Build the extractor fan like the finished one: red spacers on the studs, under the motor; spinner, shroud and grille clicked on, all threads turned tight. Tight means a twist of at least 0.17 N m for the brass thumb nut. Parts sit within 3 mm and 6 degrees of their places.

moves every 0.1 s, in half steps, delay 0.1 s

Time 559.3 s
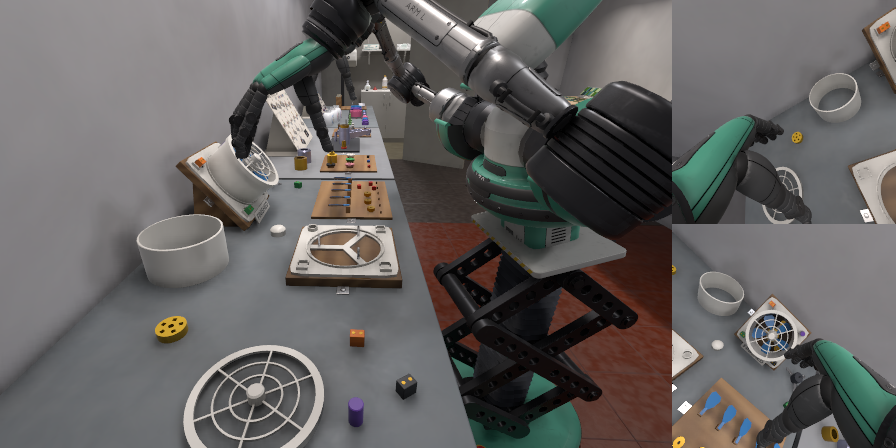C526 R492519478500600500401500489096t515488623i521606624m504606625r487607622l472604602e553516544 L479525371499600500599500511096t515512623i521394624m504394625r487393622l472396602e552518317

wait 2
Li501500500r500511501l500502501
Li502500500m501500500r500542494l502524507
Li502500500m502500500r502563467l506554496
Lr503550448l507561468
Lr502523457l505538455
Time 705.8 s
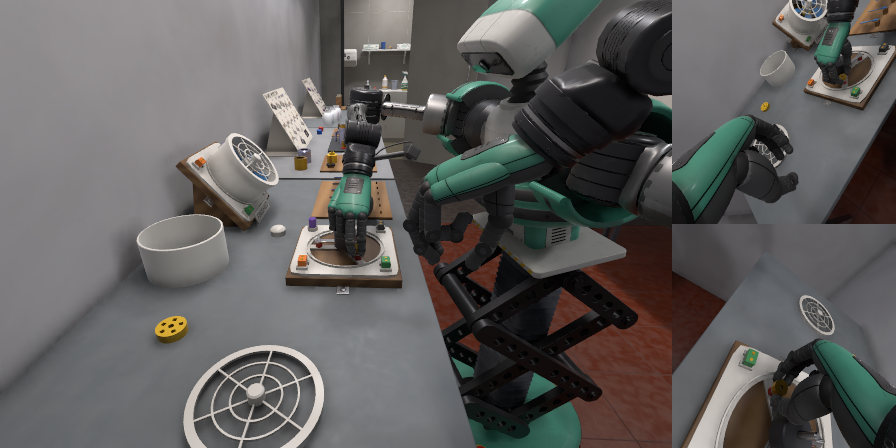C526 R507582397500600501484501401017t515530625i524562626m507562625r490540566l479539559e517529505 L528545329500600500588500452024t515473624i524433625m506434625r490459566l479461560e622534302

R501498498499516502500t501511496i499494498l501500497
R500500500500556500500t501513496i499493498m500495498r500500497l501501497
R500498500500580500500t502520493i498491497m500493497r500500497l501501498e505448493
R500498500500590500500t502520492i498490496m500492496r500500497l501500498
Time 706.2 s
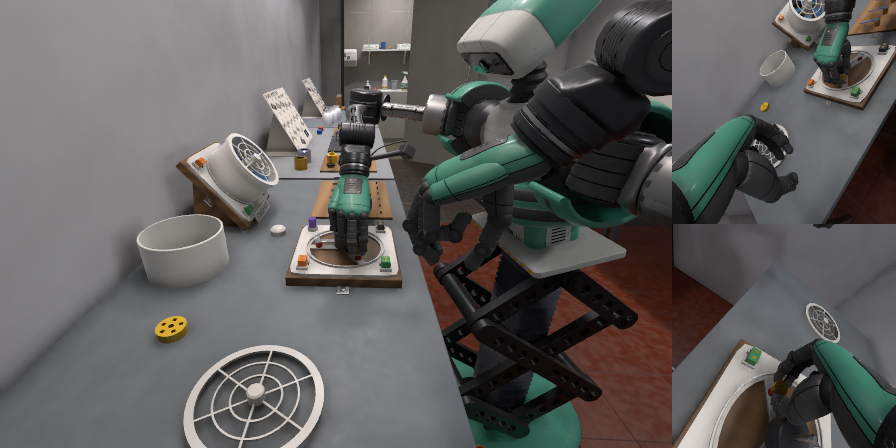C526 R507582397500600500479500402015t515531624i524561625m506561624r490540563l479539557e517527505 L528545329500600500588500452024t515473624i524433625m506434625r490459566l479461560e622534302

R500500500500596500500t502521492i498489496m499490496r500500497l500500498
R500500500501604498500t503520493r500500497l500500498e488476439
R499498497501614498500t503522492i498487496l500500498
R499498497502622501500t503521493i498488496r500501497l500501498e489480390
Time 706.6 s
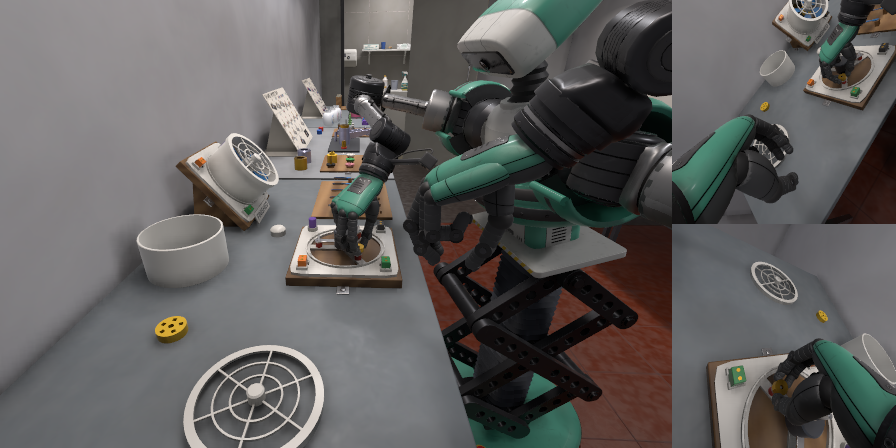C526 R507582397500600500422500437013t514533623i524561625m506560624r490540560l479540554e516520498 L528545329500600500588500452024t515473624i524433625m506434625r490459566l479461560e622534302

R499496497502626501500t503519494i498490497m500493498l500501498
R498496499502608501500t503517495i498492497m500495498
R500498500500562500500t503514496i499494498m500497499r500501499l500501499
R500498500t503511497i499495499m501498499l500501499
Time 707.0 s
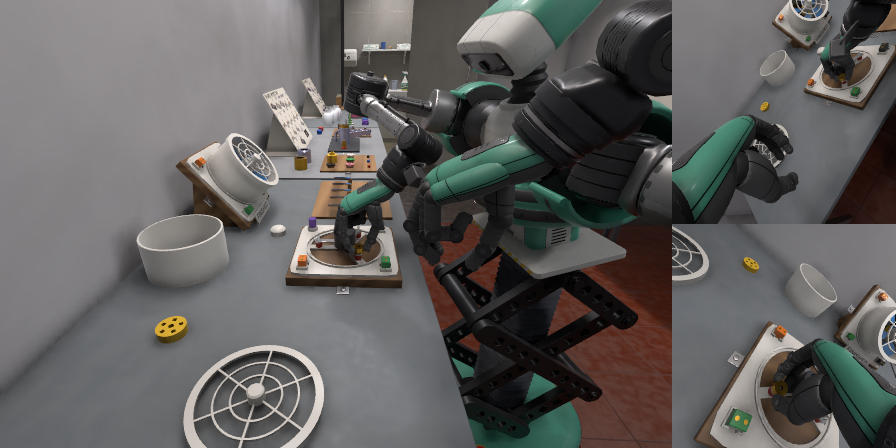C526 R506581397499600500401500515014t514531624i524560625m506560625r490541557l478541552e515519476 L528545329500600500588500452024t515473624i524433625m506434625r490459566l479461560e622535302

Rt503508498i499497499r500501499
Rt503507498i499497499m500498499r500501499
Rt501505499i500498499m500499499
Rt500501500i500499500m499500500r500500501
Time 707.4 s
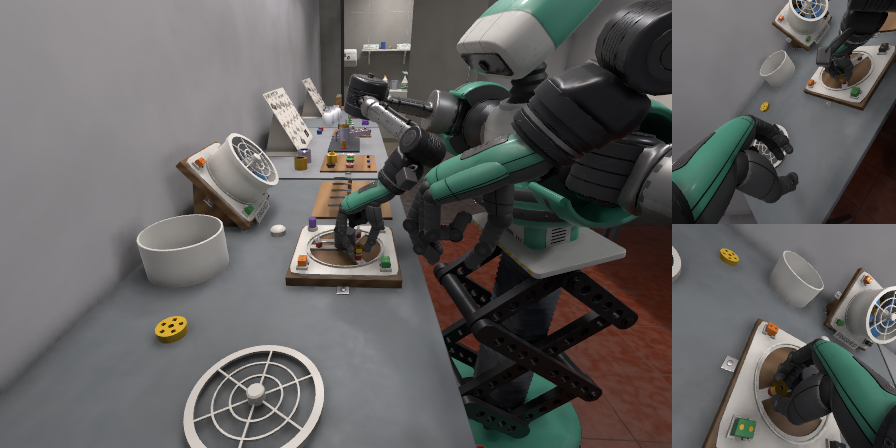C526 R506581397499600499403499524015t514530624i524560625m506561625r490542556l478542551e515519473 L528545329500600500588500452024t515473624i524433625m506434625r490459566l479461560e622535302

Rt499500500i500501500m500501500r500499501
Rt500499500m500501500
Rt500499500i500502500m500502500
Rt500498500i500503500m500503500
Rt500498500i500503500m500503500
Ri500503500r500500501l500499501
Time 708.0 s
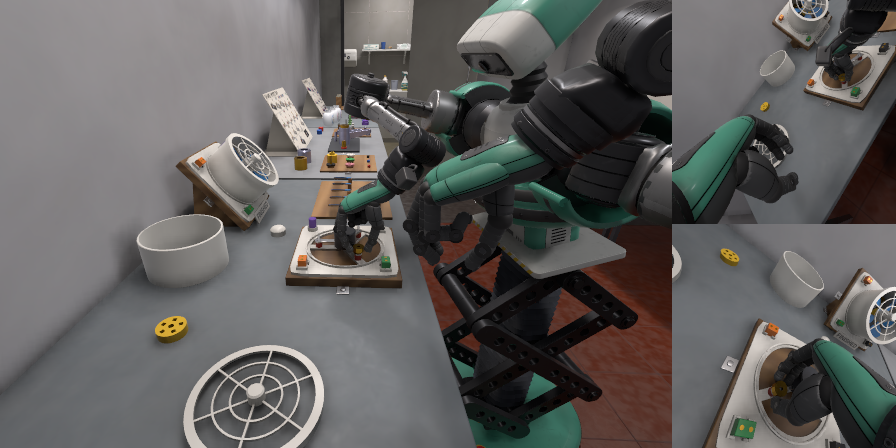C526 R506581397499600499403500524020t513528625i524563626m506563625r490541557l478542551e515519473 L528545329500600500588500452024t515473624i524433625m506434625r490459566l479461560e622535302

Rt501500500r500498503l500500503
Rm500501500r500499506l500499504
R500500500500482500500r500500504l501497504e501492513
R499500502500436500500r500499503l501498505
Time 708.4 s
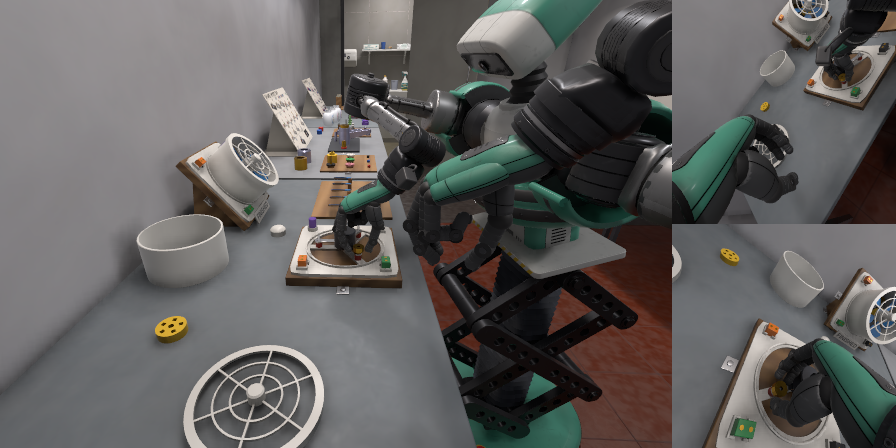C526 R506581397499600499403500524024t514527624i524566626m506565625r490540560l478541554e515519474 L528545329500600500588500452024t515473624i524433625m506434625r490459566l479461560e622535302

R498500504500396500500t501500500r500500502e501494598
R500502504500378500500r500501503
R501500503500378500500r500500502l500500502e511512610
R502500501497386501500r500500502
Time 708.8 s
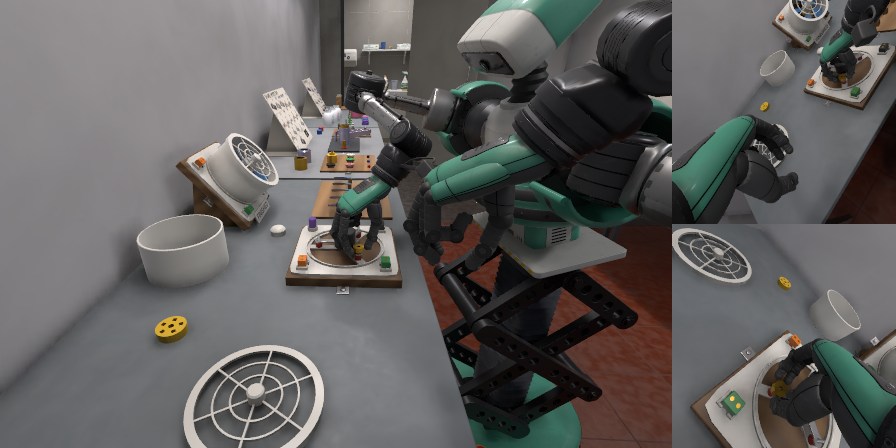C526 R506582397500600501407500464024t515527625i524566626m506566625r491540564l479539558e515518490 L528545329500600500588500452024t515473624i524433625m506434625r490459566l479461560e622534302

R501498498497394501500t500502500i500498500m500499500e515506564
R501500498498404499500t500505500i500495500m500496500e512496539
R498496499496410498500t500505500
R498496499496416498500t500503499i500498499m500499500
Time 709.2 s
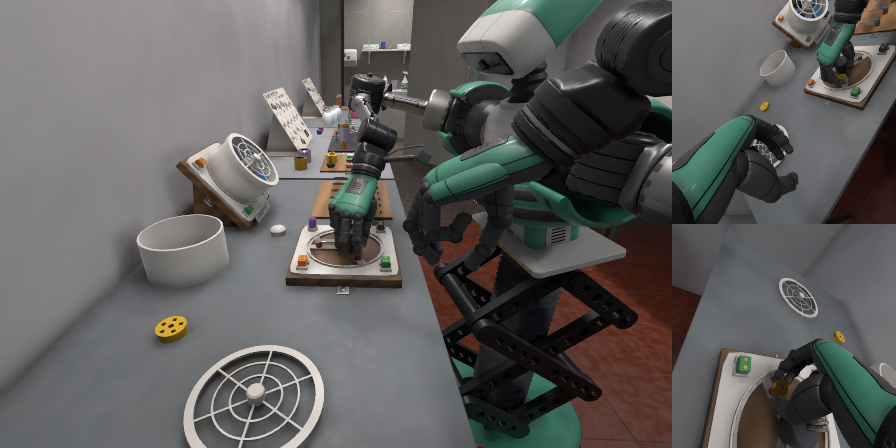C526 R507582397500600501458501409020t515529625i524564626m506565625r491540566l479539560e518520503 L528545329500600500588500452024t515473624i524433625m506434625r490459566l479461560e622534302

R498498499496444500500t501511496i499495498m500496498r499500498l500500498
R501500498498480499500t501518494i498491497m500493497r500500497
R501500498500528500500t502521493i498490497m500492497r500500497l501500497
R501500498500564500500t502524491i498488496m500491496r500500497
